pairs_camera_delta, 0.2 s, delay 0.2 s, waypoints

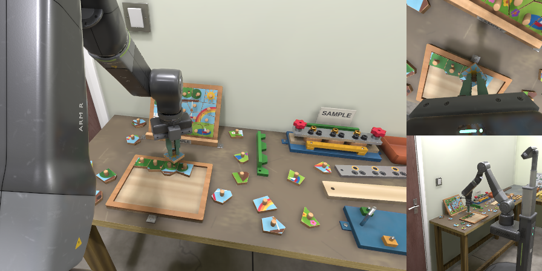R -93 49 707, -2 80 60, 94 -19 28, 11. Base. Camera 1331, 2 -80 -60

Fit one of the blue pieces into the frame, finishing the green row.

position x=+37 y=+11 z=-13 rotation rx=-0.6 ry=+14.3 rz=+10.7 grip=-11 | base forward=+0 left=+0 turn_left=+0.0
